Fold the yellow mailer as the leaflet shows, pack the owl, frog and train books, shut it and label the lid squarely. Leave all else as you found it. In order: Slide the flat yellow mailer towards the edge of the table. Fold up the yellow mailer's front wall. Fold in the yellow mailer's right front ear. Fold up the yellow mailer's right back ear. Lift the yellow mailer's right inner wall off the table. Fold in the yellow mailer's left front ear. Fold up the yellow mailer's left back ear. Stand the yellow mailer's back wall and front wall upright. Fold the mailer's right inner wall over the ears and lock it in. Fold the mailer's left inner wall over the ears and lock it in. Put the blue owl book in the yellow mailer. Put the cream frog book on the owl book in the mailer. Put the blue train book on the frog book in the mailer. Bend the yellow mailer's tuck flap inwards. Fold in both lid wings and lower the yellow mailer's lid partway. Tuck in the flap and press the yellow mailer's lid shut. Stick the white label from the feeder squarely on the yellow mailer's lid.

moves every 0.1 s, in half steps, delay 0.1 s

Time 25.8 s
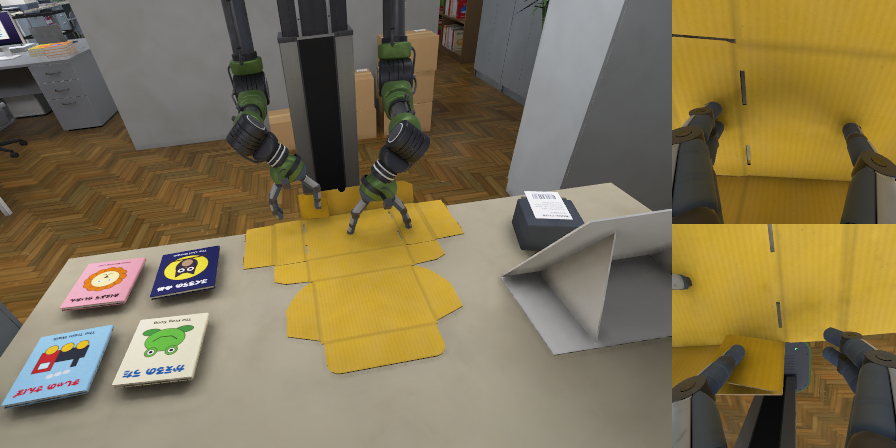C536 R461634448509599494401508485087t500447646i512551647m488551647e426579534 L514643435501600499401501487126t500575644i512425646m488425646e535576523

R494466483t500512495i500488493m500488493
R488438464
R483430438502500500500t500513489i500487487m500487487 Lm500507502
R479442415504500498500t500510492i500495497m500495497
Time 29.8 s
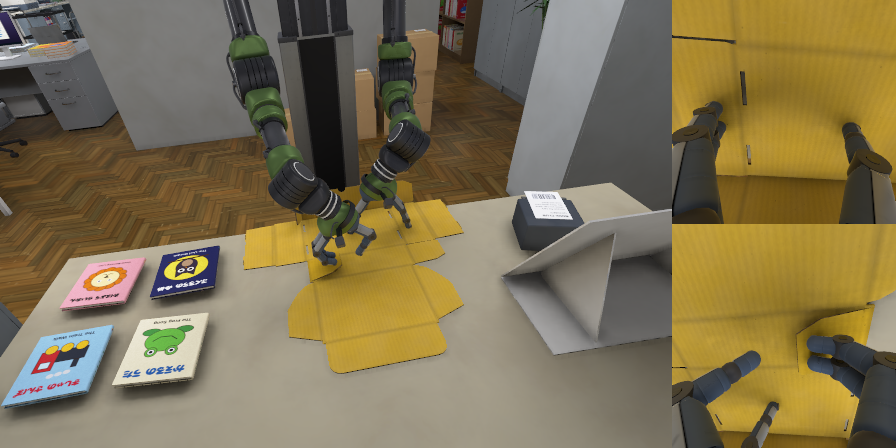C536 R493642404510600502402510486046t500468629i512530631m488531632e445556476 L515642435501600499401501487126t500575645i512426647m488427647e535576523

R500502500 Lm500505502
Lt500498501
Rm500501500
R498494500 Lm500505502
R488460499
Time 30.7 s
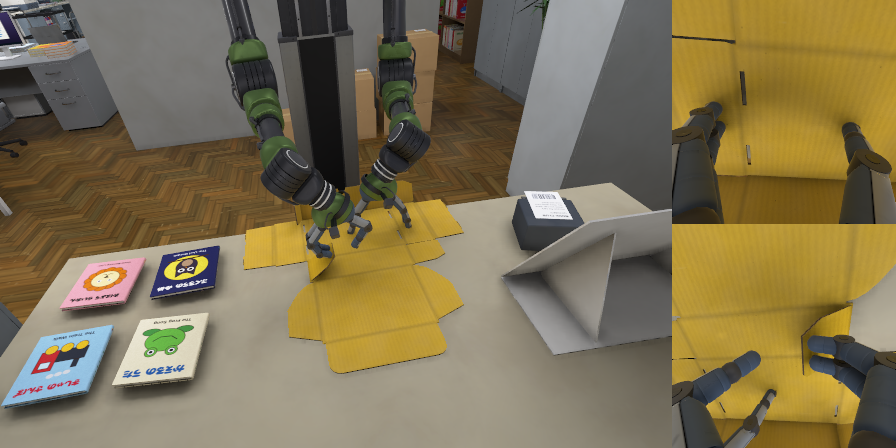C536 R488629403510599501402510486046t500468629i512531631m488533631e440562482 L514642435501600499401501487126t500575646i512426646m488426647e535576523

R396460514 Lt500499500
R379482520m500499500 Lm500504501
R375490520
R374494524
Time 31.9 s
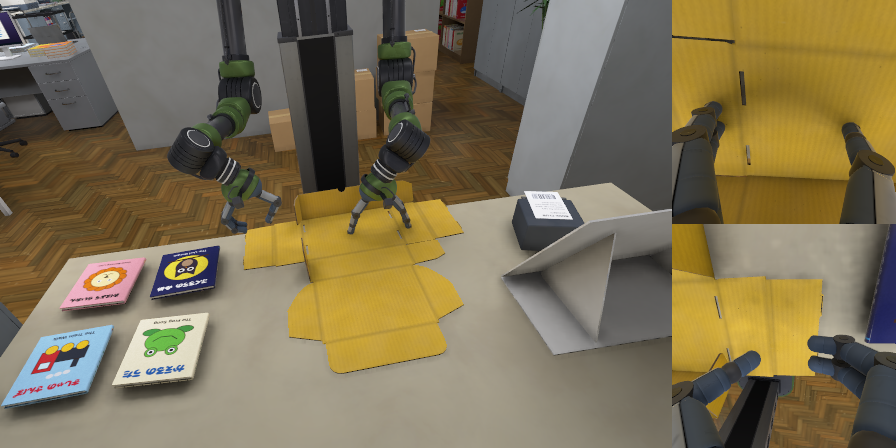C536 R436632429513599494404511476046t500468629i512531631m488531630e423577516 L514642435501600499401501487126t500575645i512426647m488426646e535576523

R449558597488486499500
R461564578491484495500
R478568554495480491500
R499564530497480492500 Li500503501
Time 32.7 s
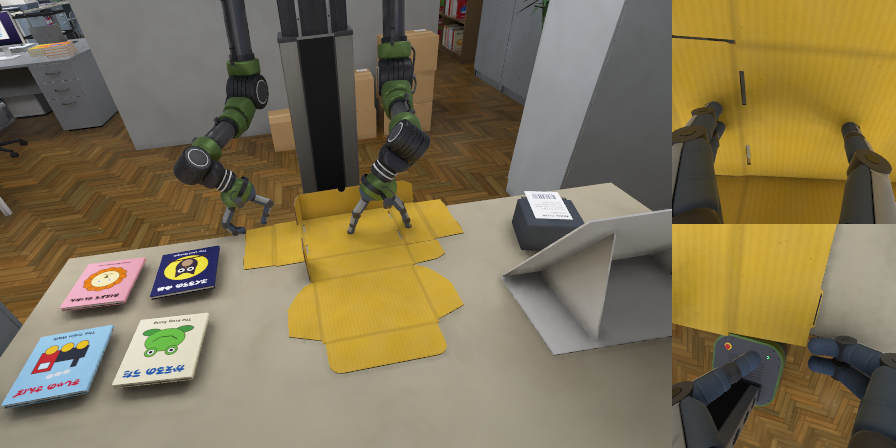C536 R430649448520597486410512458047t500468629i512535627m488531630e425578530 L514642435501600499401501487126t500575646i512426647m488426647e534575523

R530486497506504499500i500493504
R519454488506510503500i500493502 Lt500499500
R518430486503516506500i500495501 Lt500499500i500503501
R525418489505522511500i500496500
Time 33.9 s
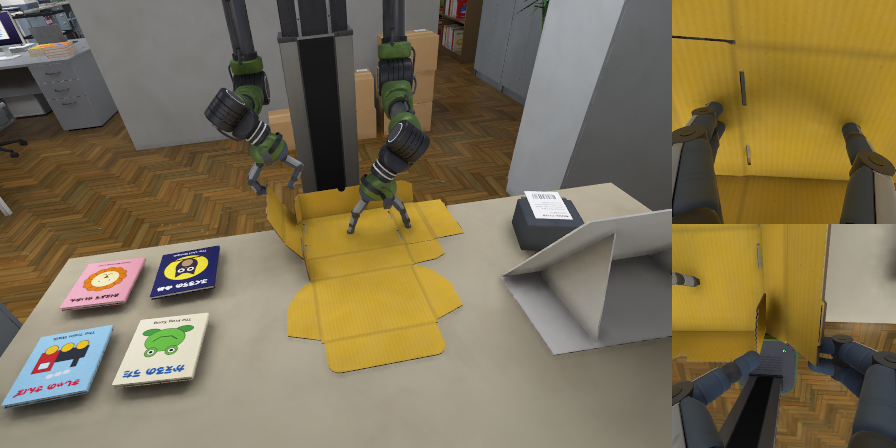C536 R453618448507599488403504476045t500468629i512530631m488531630e426579536 L514642435501600499401501487126t500575645i512426647m488426647e535576523

R581480511
R571490510
R561492509 Lm500503502
R540474506
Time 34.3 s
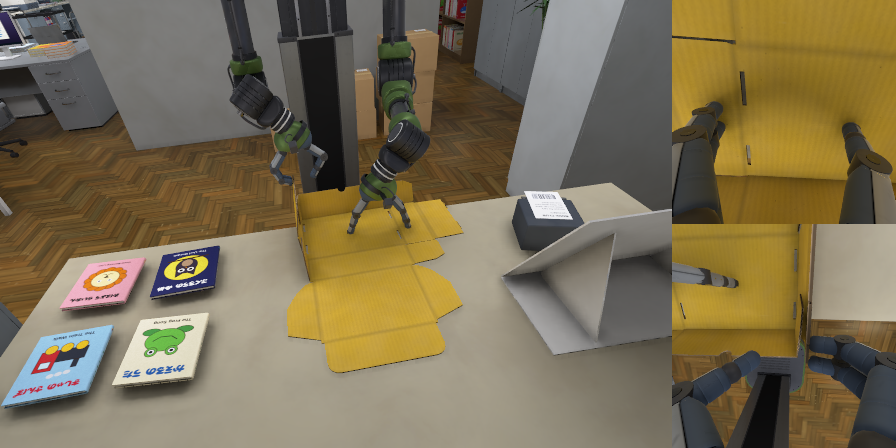C536 R470614451507599488403504476046t500468629i512531630m488531630e426579534 L514642435501600499401501487126t500575646i512426647m488426647e535576523

R518452504i500499500
R504456500 Li500502500
Lt500499501
Li500501500
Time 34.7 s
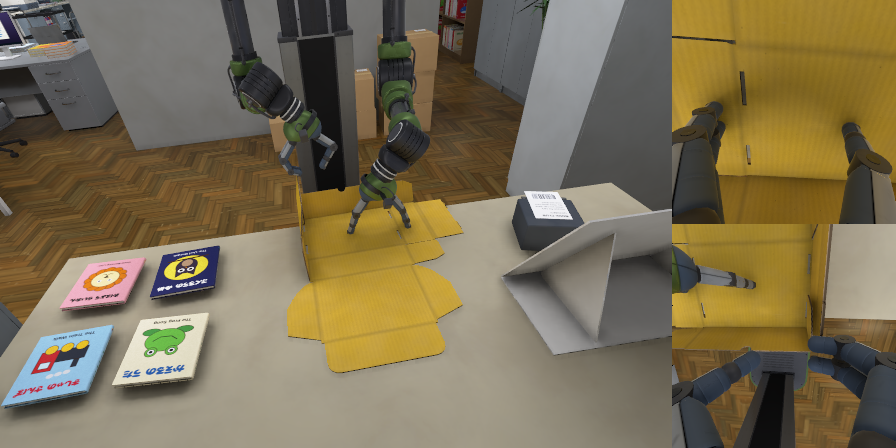C536 R473608451508599487403505476045t500468629i512531630m488531630e426579532 L514642435501600499401501487126t500575646i512426647m488426647e535576523

Ri500501500 Lm500503501
hold
hold
Lt500498500
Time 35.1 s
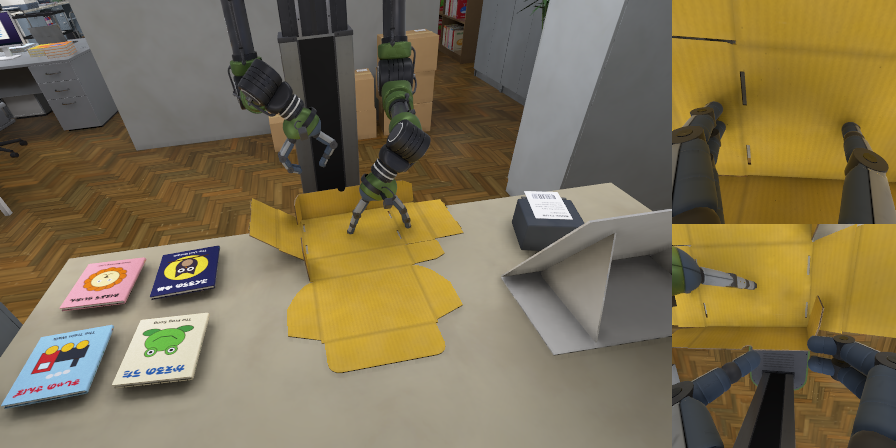C536 R473607451508599488403505476046t500468629i512531630m488531630e427579532 L514642435501600499401501487126t500575646i512426646m488426647e535576523

Lm500503501
hold
Lm500503500
hold
hold
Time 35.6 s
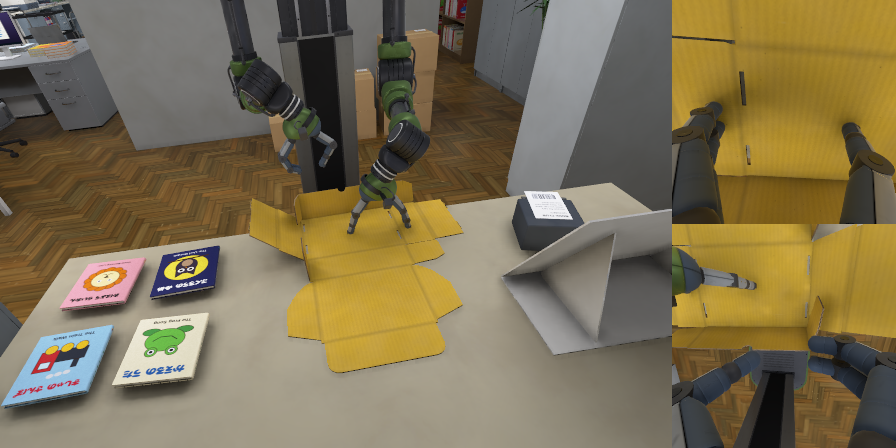C536 R473607451508599488403505476046t500468629i512531630m488531630e426579532 L514642435501600499401501487126t500575645i512426646m488426646e535576523

R531502479506504505500t500491510i500508510m500509510 L517476510502498496500t500490500i500509500m500509500
R561504459511508509500t500485516i500516516m500516516 L537436514502496496500t500487500i500513500m500514500
R585504443513510512500t500479514i500522514m500522514 L558404523t500488500i500512500m500512500
R589508446513510512500i500515507m500515507 L571398534500496498500t500489500i500511500m500512500
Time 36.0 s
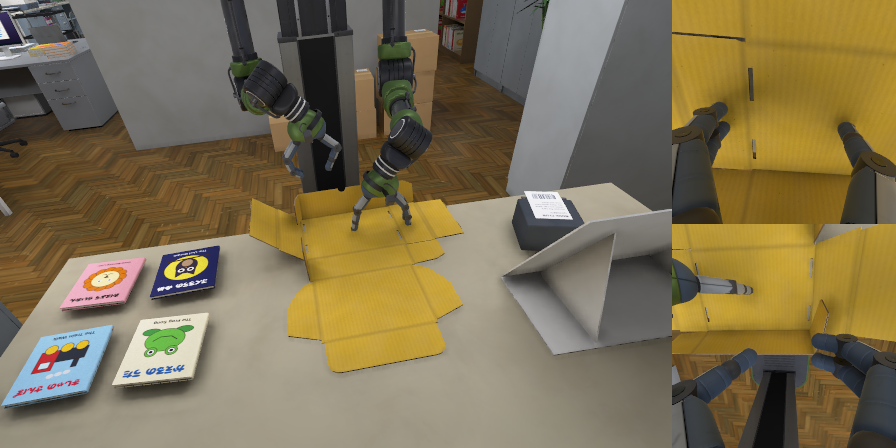C536 R479608446504600492402502479069t500457641i512543642m488543642e431578522 L518636436502600500401502486111t500565646i512436647m488437647e536576526

R581530457511510509500t500488502i500511502m500511502 L577410553t500489500i500511500m500506500
R566556469509508509500 L579424567502494500500t500487501i500509501m500510501
R542586485506504505500 L573450587506490505500t500498500i500501500m500503500
R521604494t500498500 L565476602507484507500t500496500i500503500m500505500
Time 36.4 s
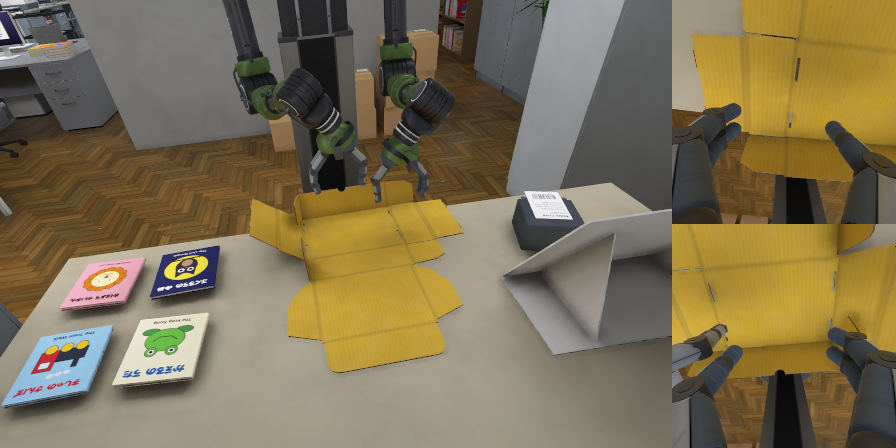C536 R493615439497600499401497485097t500443645i512557646m488557647e438575511 L532621446501600500401501483088t500552646i512448647m488447647e537578535

R510614503 L558498611509480511500t500484499i500514500m500513500
R505612507 L551512617511478511500t500498500i500501500m500502500
R503594506 L549518616511476513500t500503500i500499500m500498500
R502572504 L546526612509480511500
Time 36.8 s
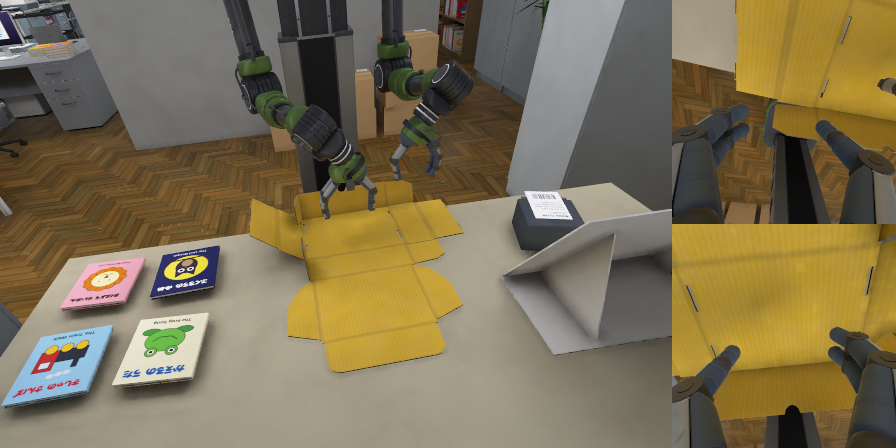C536 R496635439497600500401497485098t500442645i512557646m488557647e438575512 L542620466494600505404495471074t500545646i512453647m488454647e534579551

R500552502 L534540590501496508500
R500540502 L521558565494514503500
R498528502 L506566535486530498500
L498564514483534494500
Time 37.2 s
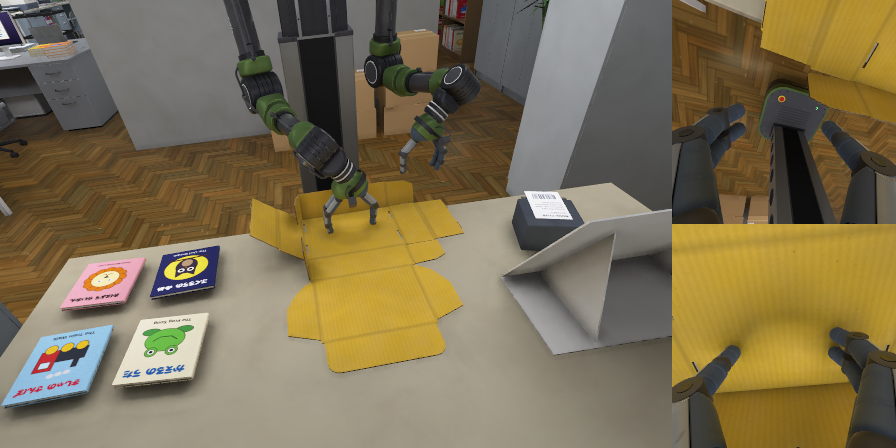C536 R496642439499600499401499484098t500442645i512557646m488557646e439575511 L548628481489599504405490471085t500551646i512450647m488449647e529577559

L498544500489526495500
Ri500500501
Rt500498501
L500500498
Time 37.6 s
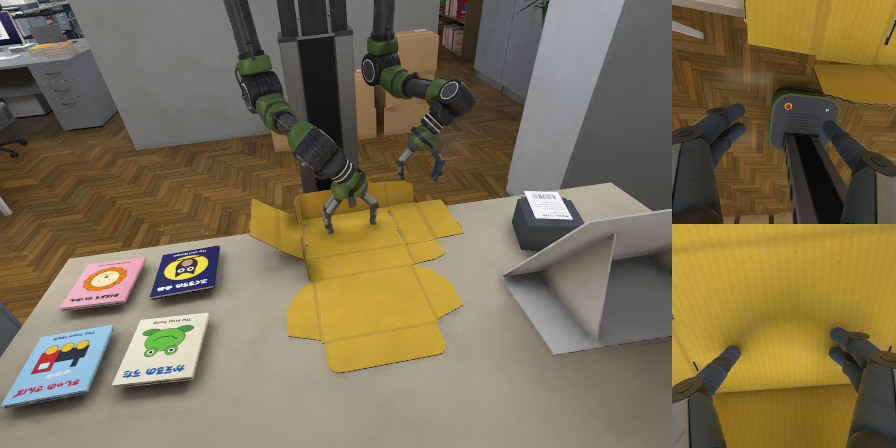C536 R497642439499600499401499484098t500443645i512558646m488558646e439575511 L548635482491600499402491485085t500552646i512450647m488449647e528577560

hold
Rm500499501
Rt500497501
L500500496
L501502492
hold
Rt500496500 L503502494
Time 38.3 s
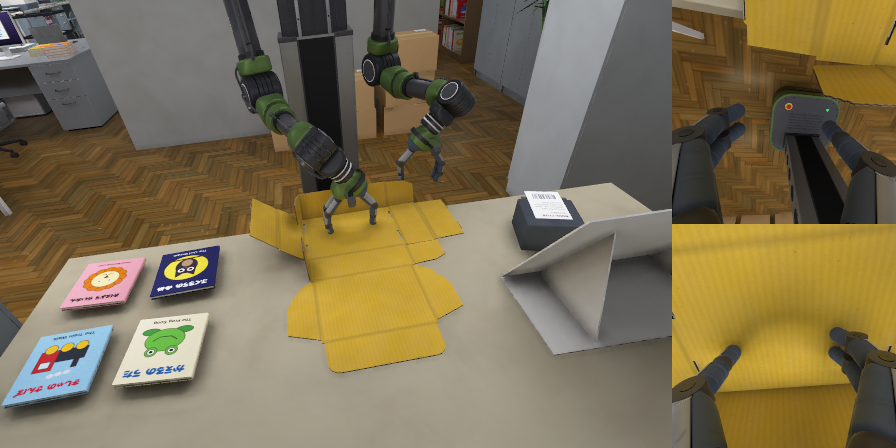C536 R496642439500600499401500484098t500442646i512557647m488557647e439575511 L548635481492600499402491485085t500552646i512450647m488449647e529578559

hold
hold
hold
Rt500496499i500501500 L504506484492500499500
L505512470484500498500
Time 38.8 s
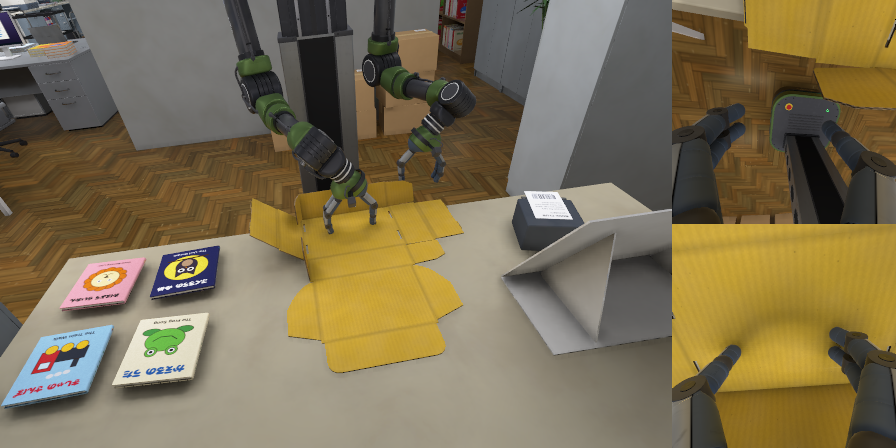C536 R496642439500600499401500484098t500442646i512557647m488557647e439575511 L548635481492600499402491485085t500552646i512450647m488449647e529578559

L506512460486500498500
Rt500495500 L507506458
L509496455
Rt500495500 L509488453
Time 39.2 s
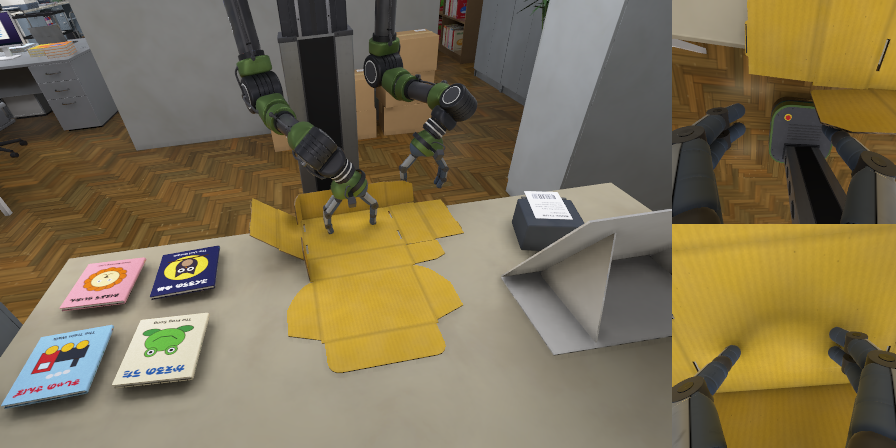C536 R496642439499600499401499484098t500442646i512557647m488557647e439575511 L549637473492599492401491486085t500552646i512450647m488449647e531578556

L508486451
Rm500500501 L504486448
L500488450
Ri500502500 L493490451t500501499
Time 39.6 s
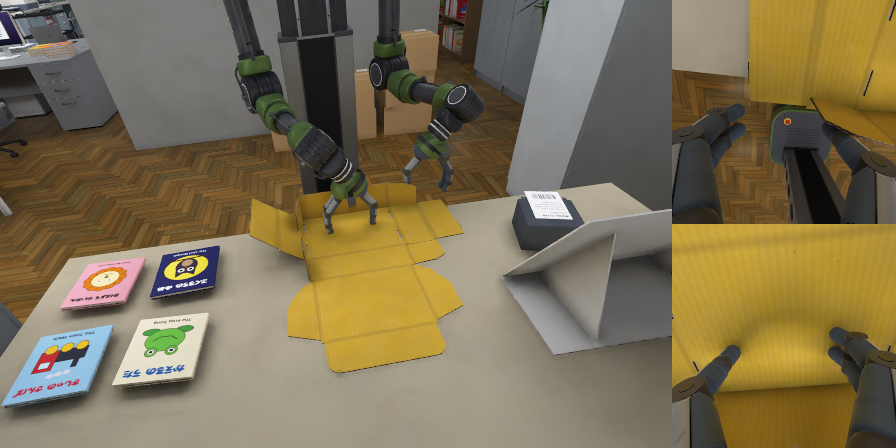C536 R496642439499600499401499484098t500442646i512557647m488557647e439575511 L550634465493599492401491486085t500552646i512450647m488449647e535579549

L487490452
Rt500494499 L479490455
L470490460
L464490466
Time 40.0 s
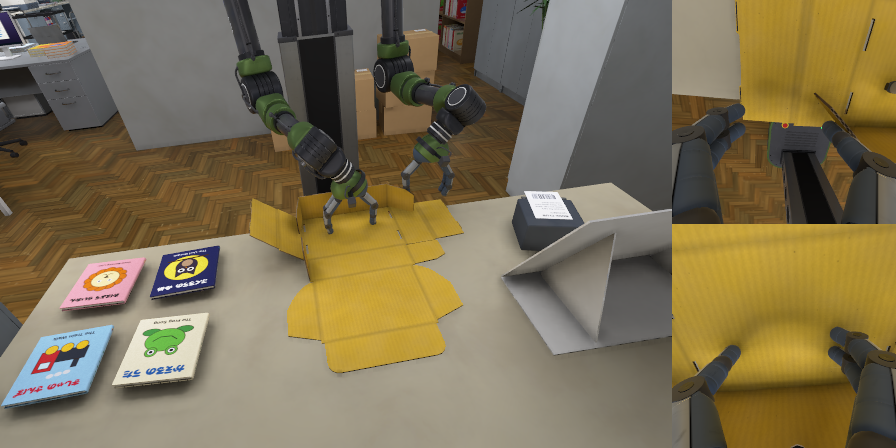C536 R496642439499600500401499484098t500442646i512558647m488557647e439575511 L547633458493599492401491486085t500552645i512450647m488449647e536579545

L457492475
Rm500501500 L451494484
L446496494
Rt500495500i500501500 L441500501
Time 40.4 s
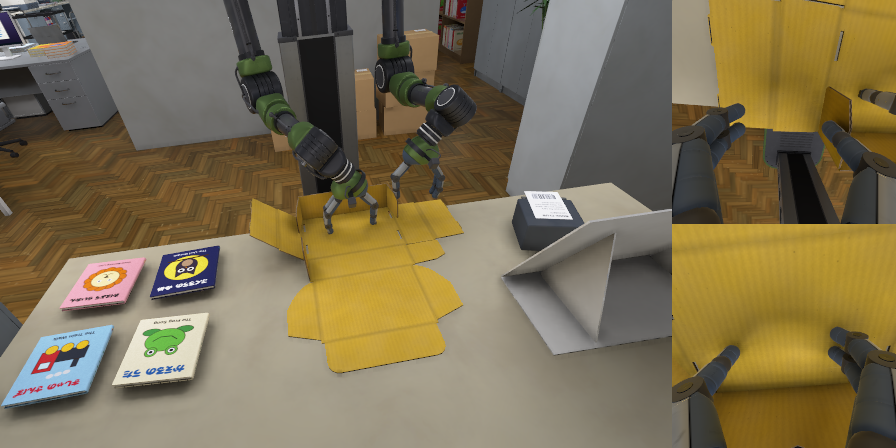C536 R496642439499600499401499485099t500441645i512558647m488557647e439575511 L538631454493599492401492486085t500551645i512450647m488449647e537579543

L442506512
L446510518
L450514529t500502501
L456518533
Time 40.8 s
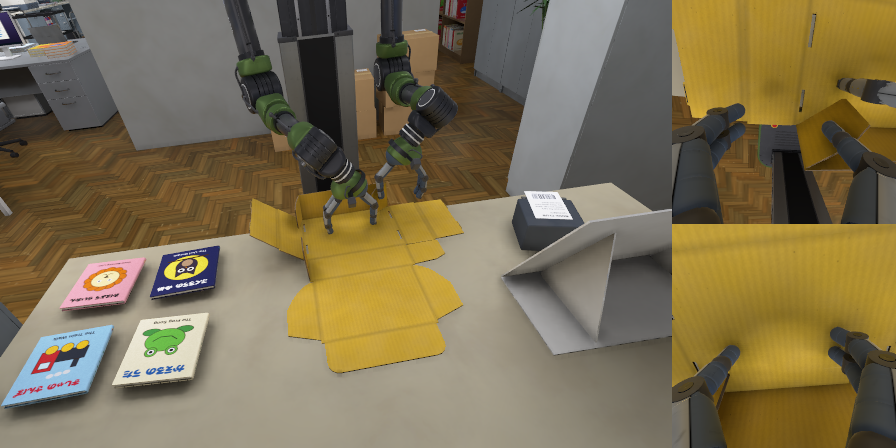C536 R496642439499600499401499485099t500441645i512558647m488557646e439575511 L529632456493599492401492485085t500551645i512450647m488449647e535579547

L471514525
hold
hold
Ri500500499
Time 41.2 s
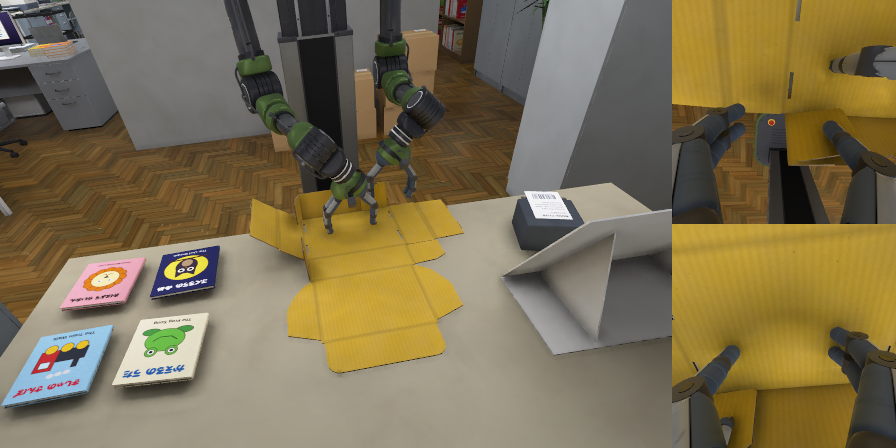C536 R496642439499600499401499485099t500441645i512558647m488557646e439575511 L524634460493599492401491485086t500553646i512450647m488449647e535578552

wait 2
Ri500500501 Lt500500499
Ri500500501 L507484491t500493499i500507498m500508498
L517452476t500489496i500511494m500512494
Rm500502501 L529432453t500488492i500511491m500512491
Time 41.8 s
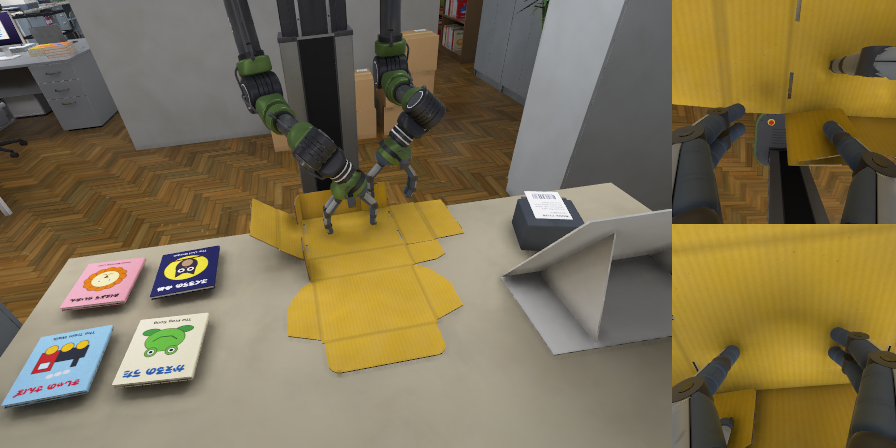C536 R496642439499600500401499485099t500441645i512558646m488557646e439575511 L525633460492599492401491485084t500552645i512451647m488450646e535579552

L540434430502500500500t500487486i500513485m500513486
L550456411504500500500t500492496i500502500m500502500
L558478396506500503500t500488497i500508498m500508498
Ri500499500 L561494386508500503500t500498496i500502495m500502495
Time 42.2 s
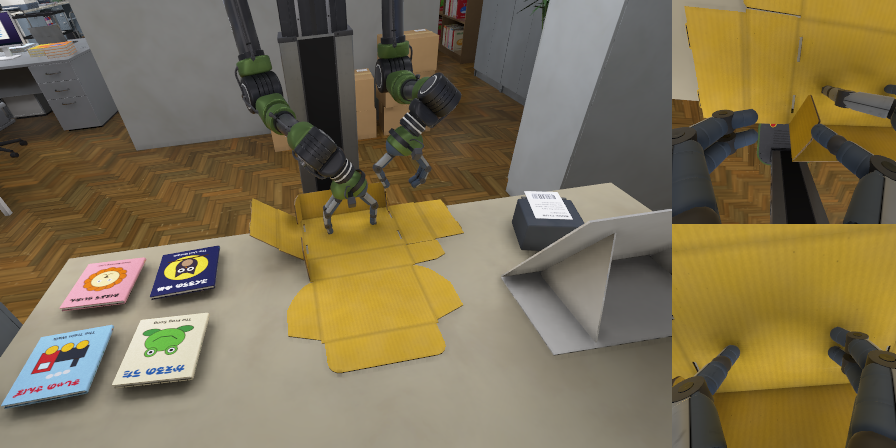C536 R496642439499600499401499485099t500441645i512558647m488557647e439575511 L532622447492599493401491485054t500536636i512465637m488465637e538578534

L564502382508500503500t500496497i500504497m500504497
Rt500496500 L557518388t500489495i500508498m500507498
L548540395504500500500t500501496i500500497m500500497
L530568409t500498498i500502498m500502498
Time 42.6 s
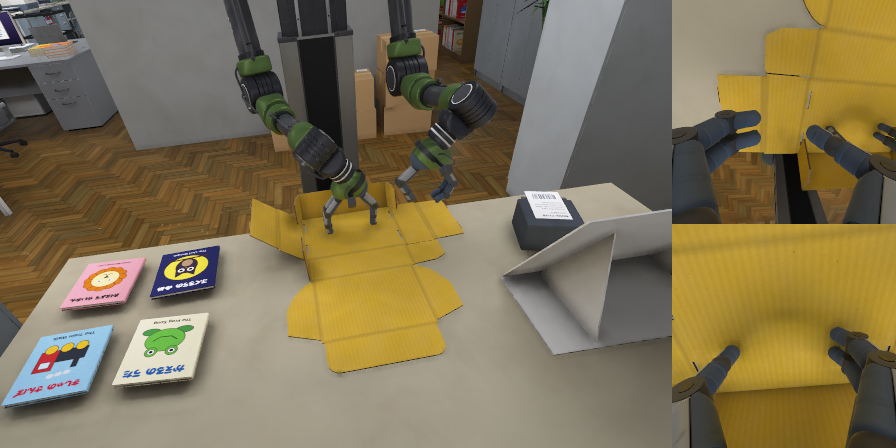C536 R496642439499600500401499485099t500441646i512558647m488557647e439575511 L542622429490599497402490485043t500530633i512470634m488470634e543573516

L515592423t500506498i500496497m500497497
L502600448500500500500
L495590469
Rm500502500 L491568487t500502500
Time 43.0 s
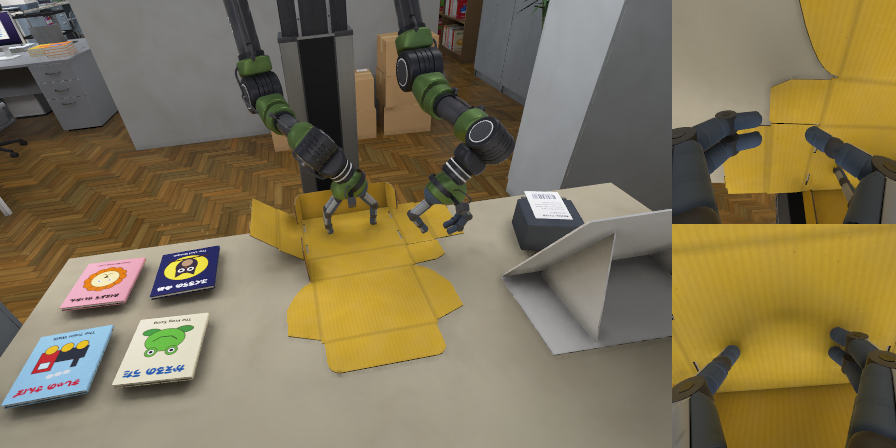C536 R496642439499600500401499485099t500441646i512558647m488557647e439575511 L546636414490599499402490485043t500530630i512470631m488470631e548564499

L489542495m500499500
L486522498
L482508498
L484502496
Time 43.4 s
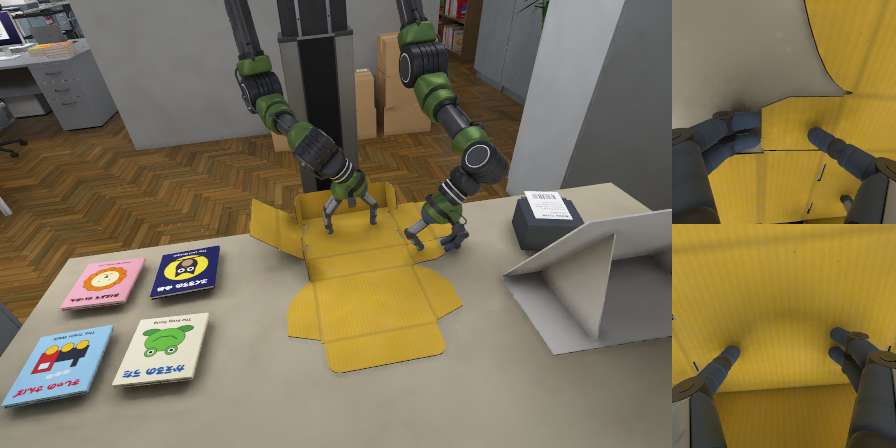C536 R496642439499600500401499485099t500441646i512558646m488557646e439575511 L544646412490599499402490485046t500532629i512469631m488469631e548561494

L486498498
L490492499i500503500
L490482499m500504499
Rm500502501 L488468499i500505499m500505499
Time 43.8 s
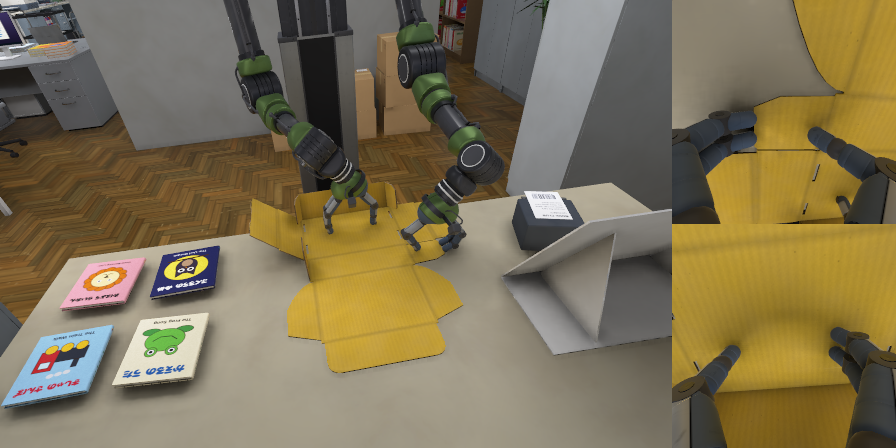C536 R497642439500600500401499485099t500442646i512558646m488558646e439575511 L542645412490599498402490485050t500532629i512465632m488465631e547562494

Ri500498501 L484456498i500506498m500506498
L474450497i500507498m500507498
Rt500494499 L462448496i500508498m500508498
Ri500498500 L450450494i500509498m500509498
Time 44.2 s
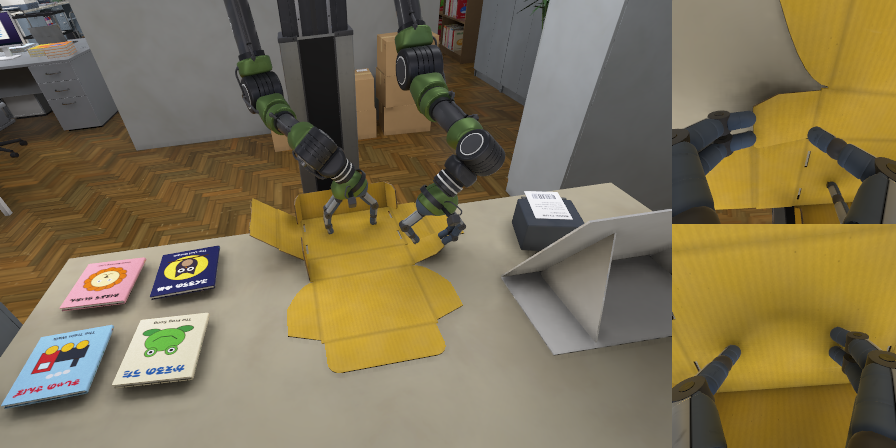C536 R497642439499600500401499485099t500442646i512558647m488558647e439575511 L540637412490600498402490485050t500532629i512465631m488465631e545564498

Rm500501500 L436456493m500510498
L425468489i500510498m500510498
L415486488m500509499
L411508488
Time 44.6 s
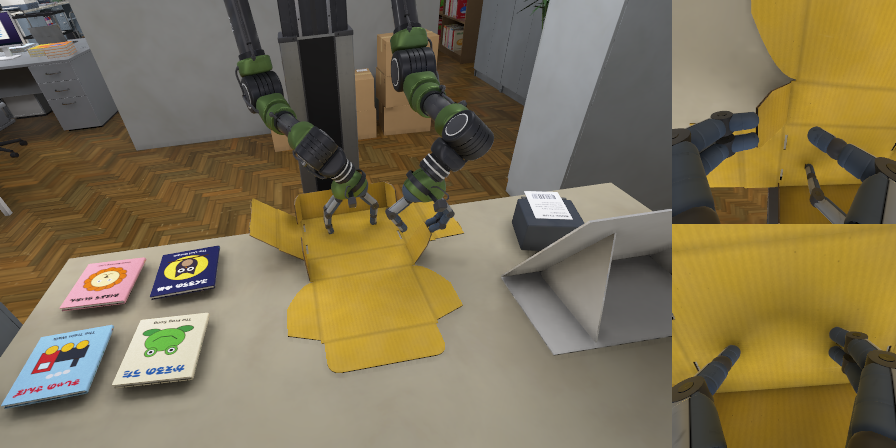C536 R496642439499600499401499485099t500441645i512557647m488558647e439575511 L530627410491600498402491485043t500532629i512472628m488472628e541565498

L413526488i500501502m500501502
L425540490i500497504m500497504
L439548491i500494505m500494505
Ri500501500 L450550494i500493503m500493503
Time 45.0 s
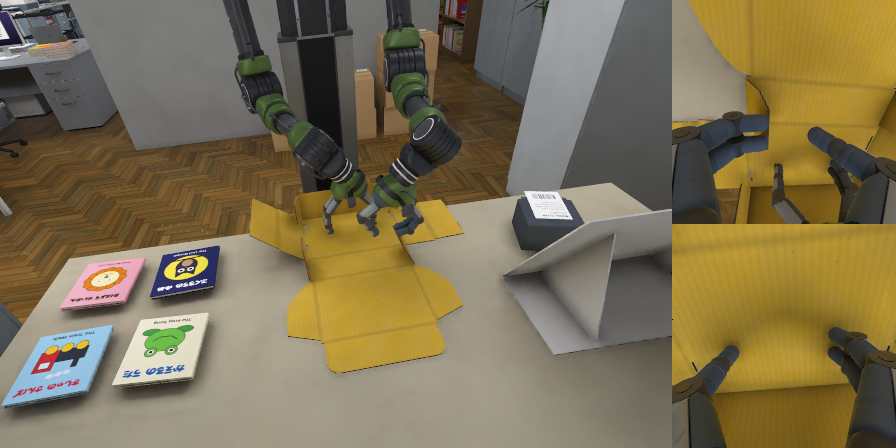C536 R496642439499600499401499485099t500440645i512556647m488557647e439575511 L515631408491600499402491485040t500532630i512475629m488475629e536564496

Rt500496500 L460548496i500495502m500495501
Rm500503500 L472546497i500495501
L482540496
Rt500496500i500501500 L492530499i500497500
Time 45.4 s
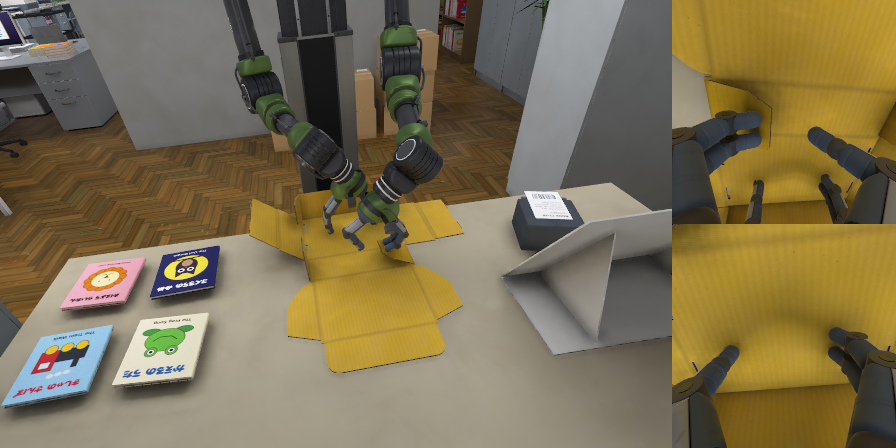C536 R496642439499600499401499485099t500441645i512556646m488557646e439575511 L508639407490599499402490485045t500532630i512470631m488470631e534562493

L496516500
Ri500502501
hold
hold
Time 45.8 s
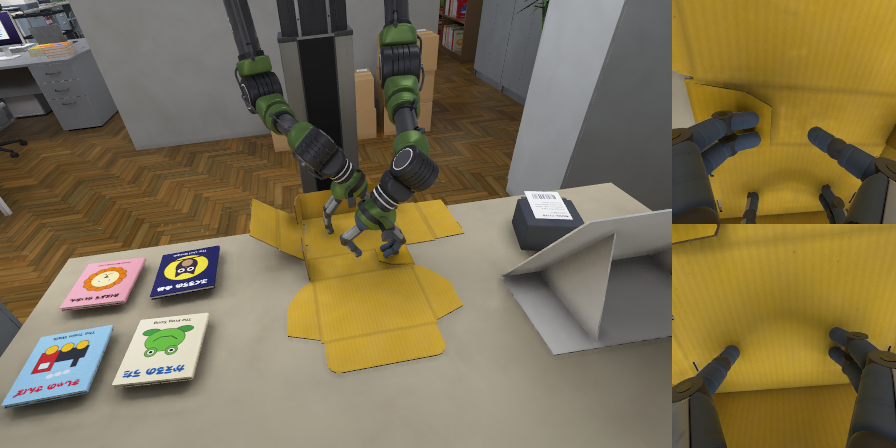C536 R496642439499600499401499485099t500441645i512557647m488558647e439575511 L507642407490599498402490485047t500532630i512468631m488470631e533561492

Rt500496500
Li500500499
L502502500i500501499
Ri500502500
Rm500500501 Lm500499500
Ri500503500 L500502500i500501500
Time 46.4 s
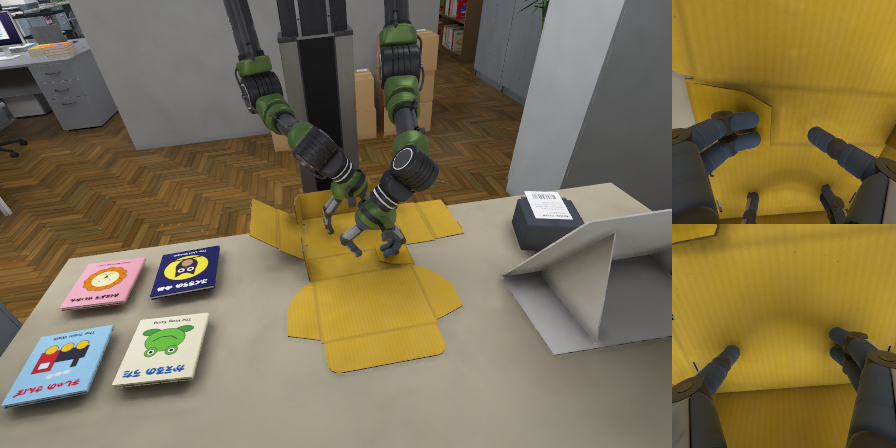C536 R496642439499600499401499485100t500441645i512557647m488559647e439575511 L507642407490599498402490485046t500532630i512468630m488469631e533561492

hold
Rm500499500
hold
Rm500498500 L502494500t500504504i500496504m500495504
L506460501t500512515i500487516m500484517
L510422501t500518515i500481515m500475517
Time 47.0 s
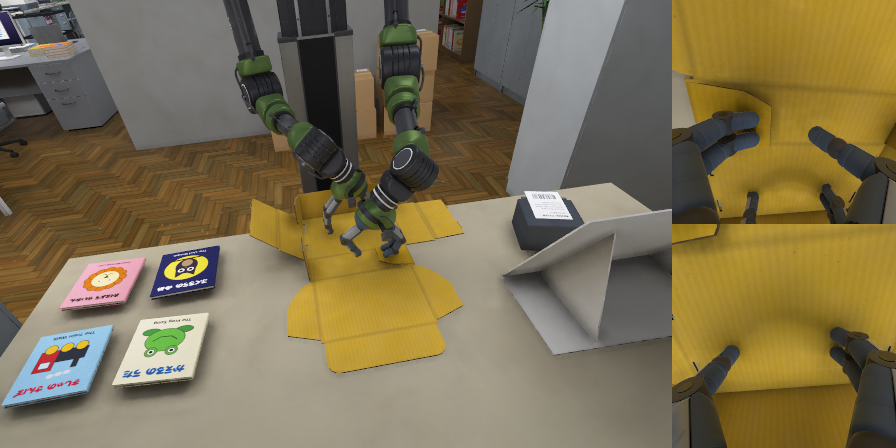C536 R496642438499600499401499485100t500441645i512558647m488559646e439575511 L507640407490599498402490485056t500537635i512464636m488464637e534562493

Rt500497501m500498501 L516394502t500525511i500480510m500471511
Rm500497501 L522392504504496502500t500526504i500477504m500469501
L535416508511486507500t500525501i500476501
Rt500498500i500500501m500498501 L549446510519474514500t500516500i500482500m500490499
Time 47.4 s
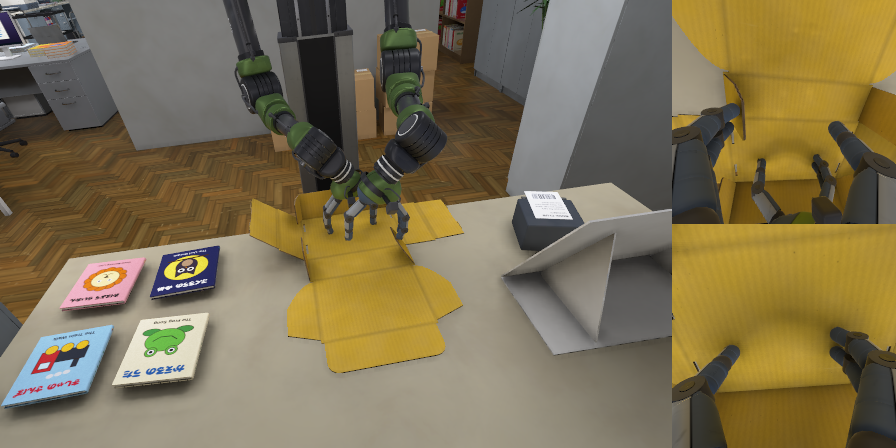C536 R496642438500600499401500485100t500441646i512558647m488559647e439575511 L510624408489599499402489484111t500563646i512440647m488430647e534564497

Rt500505500i500496501m500495501 L559474511522468517500
Rt500512501i500491501m500490501 L561488509522466519500
Rt500518501i500486501m500486501 L561494511522466519500
Rt500515501i500488501m500487501 L559494511524466519500m500501500
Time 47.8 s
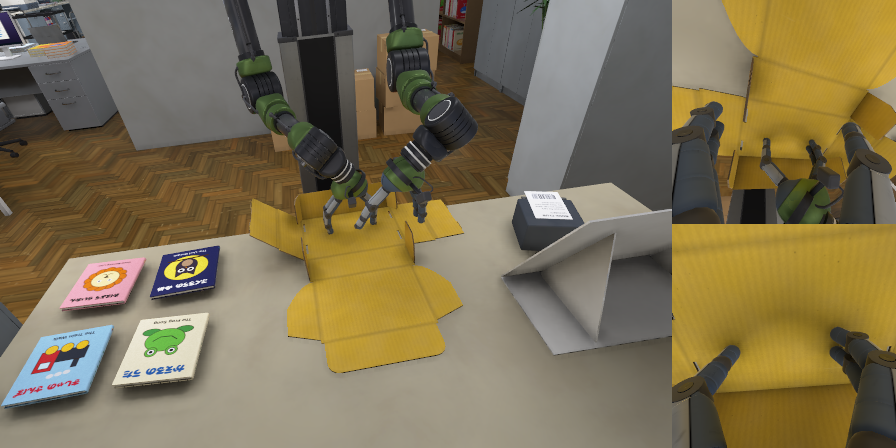C536 R497642438499600499401499484098t500442645i512557647m488558646e439575511 L521618410476597509410482460126t500575646i512426646m488425647e541564497

Rt500511501i500491501m500491501 L559494513524466519500
Rt500507501i500495501m500495501 L557494513524466517500
Rt500505501i500497501m500496501 L557494513522466517500
Rt500503501i500498501m500498501 L557494513522466517500
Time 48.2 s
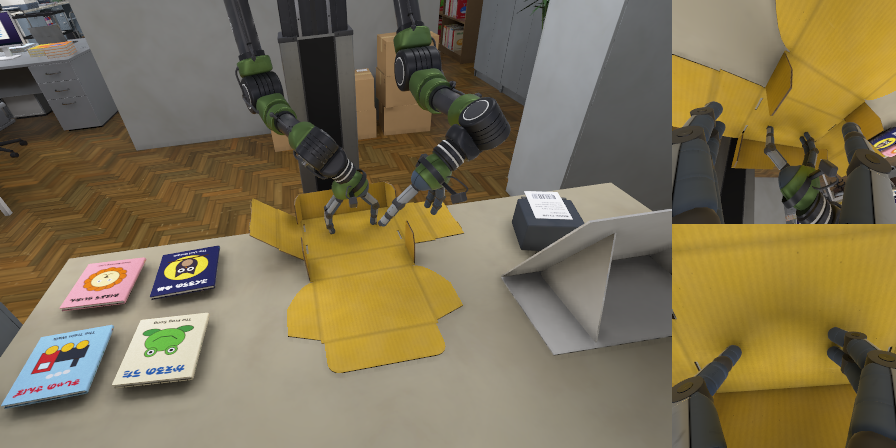C536 R497642438499600499401499484095t500443645i512555647m488556646e439575511 L532617413462591517423480439126t500575646i512426646m488426647e547564498

Rt500502501i500499501 L555498512522466517500
Rt500501501m500499500 L551502510524466517500
Ri500501500 L545508509524466519500
Rm500501500 L537514508522466519500
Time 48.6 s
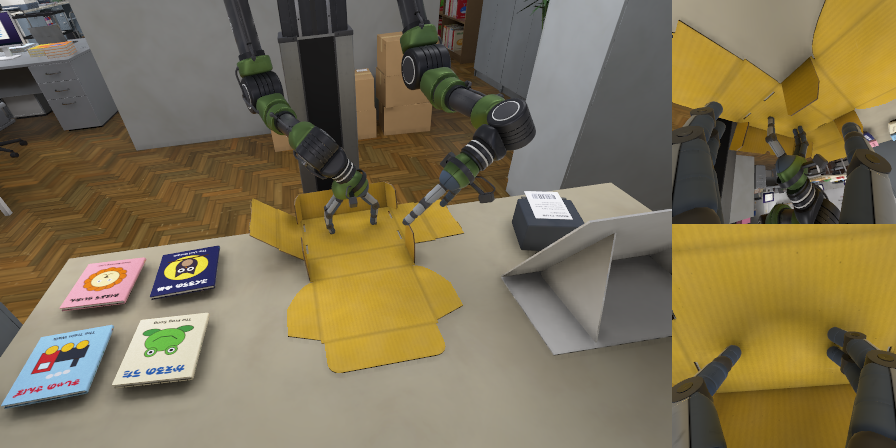C536 R497642438499600499401499484095t500443645i512555647m488556647e439575511 L540616415450585520438482423126t500575646i512426646m488426647e551564498

Rt500500501 L529522507522466517500
L521528506522466517500
L515532506522466517500
L511538505522466517500
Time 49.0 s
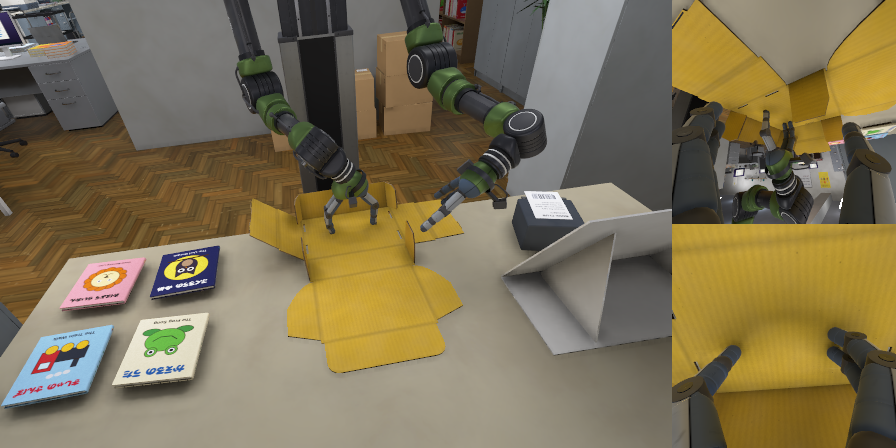C536 R497642438499600499401499484096t500443645i512555646m488556646e439575511 L545620416437575519458488410126t500575646i512426646m488426647e555563499

L508540503522464517500
Ri500502500 L506542503524464519500
L507542505524466519500
L507538505522468517500
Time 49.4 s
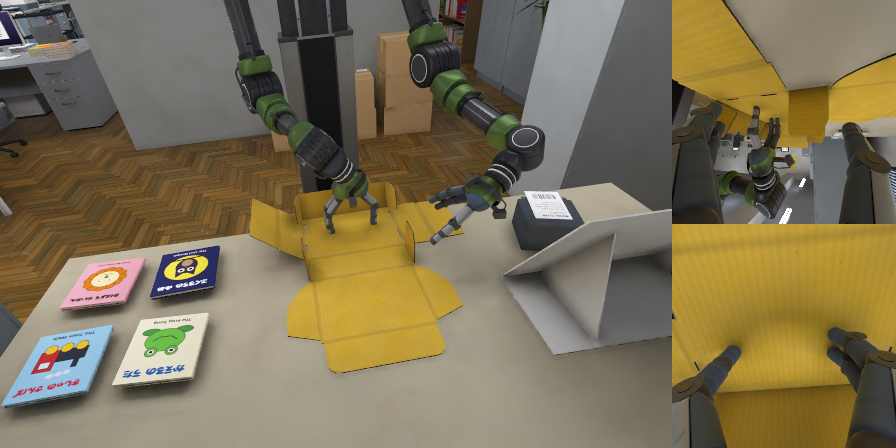C536 R497642438499600499401499484096t500443645i512555646m488556646e439575511 L547628417423563513483500402126t500575646i512426646m488426647e558563499

L504526502513478510500
hold
hold
L498500500500500500500
